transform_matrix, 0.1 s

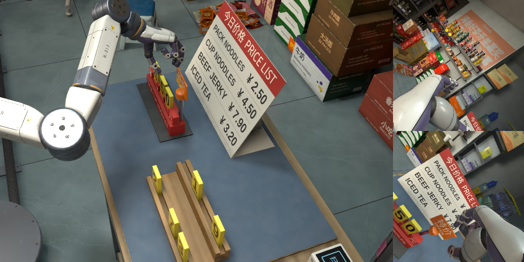R 644 -342 291, 8 -33 -94, 99 -8 11, 38, tips 15 20 124, 24 73 125, 7 73 125, -10 40 64, -22 39 59. L 512 87 386, 71 -70 12, -70 -71 -5, 96, tips 15 12 123, 21 -106 124, 4 -106 125, -13 -107 122, -28 -104 102. Camera 113 -1129 1069, 43 52 -74, 80 -59 5
right matrix: 0.113 0.990 0.080 0.644 0.940 -0.080 -0.332 -0.342 -0.322 0.113 -0.940 0.291; gripper: 0.038; thumb: 0.015 0.020 0.124; index: 0.024 0.073 0.125; middle: 0.007 0.073 0.125; ring: -0.010 0.040 0.064; little: -0.022 0.039 0.059
left matrix: -0.119 -0.699 0.705 0.512 0.048 -0.714 -0.699 0.087 0.992 -0.050 0.118 0.386; gripper: 0.096; thumb: 0.015 0.012 0.123; index: 0.021 -0.106 0.124; middle: 0.004 -0.106 0.125; ring: -0.013 -0.107 0.122; little: -0.028 -0.104 0.102

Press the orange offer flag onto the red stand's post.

right matrix: 0.113 0.991 0.074 0.604 0.940 -0.082 -0.331 -0.334 -0.322 0.107 -0.941 0.310; middle: 0.007 0.074 0.125; ring: -0.010 0.040 0.065; little: -0.022 0.040 0.059
left matrix: -0.118 -0.698 0.706 0.512 0.047 -0.715 -0.698 0.087 0.992 -0.049 0.118 0.386
